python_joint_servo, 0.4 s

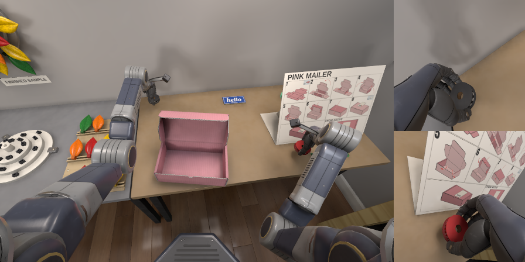R joints 14 19 18 103 -6 -83 0, 469 -418 869, 0 0 -100, 83 -56 0, 48, tips 15 13 125, 21 76 125, 4 75 126, -12 69 121, -28 90 109. L joints 2 60 -4 35 -3 -58 10, 746 214 871, 0 0 -100, -99 -14 0, 48, tips 15 -17 124, 21 -80 125, 4 -78 125, -13 -74 121, -28 -90 109. Torso joints 578. Base. Head 0 52. Camera 110 -1 1431, 61 0 -79, 0 -100 0
right.servo_j([0.252, 0.332, 0.309, 1.790, -0.106, -1.454, -0.008])
right.gripper.move(0.048)
right.move_thumb(0.015, 0.013, 0.125)
right.move_index(0.021, 0.076, 0.125)
right.move_middle(0.004, 0.075, 0.126)
right.move_ring(-0.012, 0.069, 0.121)
right.move_little(-0.028, 0.090, 0.109)
left.servo_j([0.027, 1.051, -0.061, 0.615, -0.047, -1.020, 0.168])
left.gripper.move(0.048)
left.move_thumb(0.015, -0.017, 0.124)
left.move_index(0.021, -0.080, 0.125)
left.move_middle(0.004, -0.078, 0.125)
left.move_ring(-0.013, -0.074, 0.121)
left.move_little(-0.028, -0.090, 0.109)
torso.move(0.578)
base.move(0.000, 0.000, 0.000)
head.move(0.001, 0.909)

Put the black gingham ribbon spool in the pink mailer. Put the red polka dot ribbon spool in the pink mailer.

right.servo_j([0.229, 0.255, 0.284, 2.044, 0.018, -1.647, -0.141])
right.gripper.move(0.033)
right.move_thumb(0.016, 0.025, 0.124)
right.move_index(0.021, 0.068, 0.124)
right.move_middle(0.004, 0.069, 0.124)
left.servo_j([0.061, 0.831, -0.055, 1.141, -0.024, -1.328, 0.104])
left.gripper.move(0.033)
left.move_thumb(0.016, -0.028, 0.122)
left.move_index(0.021, -0.074, 0.125)
left.move_middle(0.004, -0.074, 0.124)
